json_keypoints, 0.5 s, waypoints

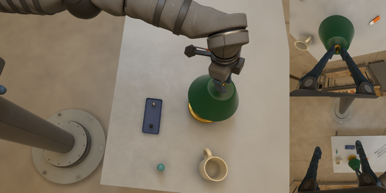R 327 -94 521, 0 0 -100, -19 98 0, 124. L 805 169 243, 29 -3 -96, 39 91 9, 21. Camera 601 -130 874, -6 33 -94, 99 13 -1
{"right": {"points": [327.1, -94.1, 640.8, 340.4, -164.6, 520.7, 313.6, -23.1, 521.0]}, "left": {"points": [770.6, 172.5, 357.5, 813.3, 187.6, 244.5, 797.2, 150.3, 240.8]}}

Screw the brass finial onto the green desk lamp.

{"left": {"points": [770.3, 171.4, 357.4, 819.3, 170.4, 246.8, 791.0, 166.7, 238.3]}}
